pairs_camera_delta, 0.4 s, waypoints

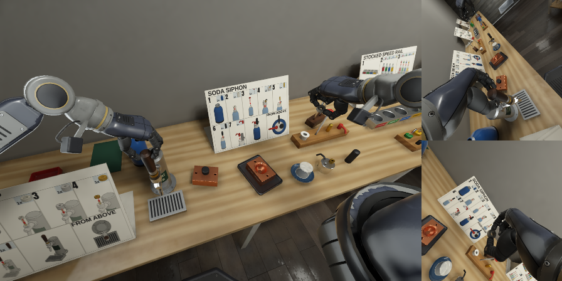R 321 -91 545, 11 38 92, -54 -75 38, 9, tips 17 30 106, 18 62 108, 6 45 64, -10 42 58, -22 41 52. L -177 38 502, -1 66 75, -94 25 -23, 24, tips 16 -27 124, 24 -66 125, 6 -67 125, -10 -41 58, -21 -40 52. Base. Head -17 49. Camera 727, 0 -66 -75

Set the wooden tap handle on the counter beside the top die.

R: position x=+0 y=+0 z=+0 grip=-3 thumb thumb_x=-1 thumb_y=+2 thumb_z=-1 index index_x=+0 index_y=-5 index_z=-2 ring ring_x=+0 ring_y=+0 ring_z=+0 little little_x=+1 little_y=-1 little_z=+1 | L: position x=+0 y=-1 z=-1 rotation rx=+0.2 ry=-25.7 rz=-29.4 grip=-15 thumb thumb_x=+1 thumb_y=-16 thumb_z=-5 index index_x=-1 index_y=+7 index_z=-2 middle middle_x=+0 middle_y=+8 middle_z=-3 ring ring_x=+0 ring_y=-1 ring_z=-1 little little_x=+0 little_y=-1 little_z=-1 | base forward=+0 left=+0 turn_left=+0.0 | head pan=+0.1 tilt=-0.1
